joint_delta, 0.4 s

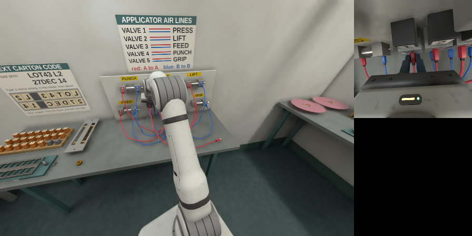R joints 7 32 80 3 40 11, 760 -83 146, 48 -3 -88, -32 -94 -14, 16. Torso joints 375. Base. Head -29 37. Camera -3 109 601, 70 -39 -60, -49 -87 0

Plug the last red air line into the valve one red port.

R501501501498485501485
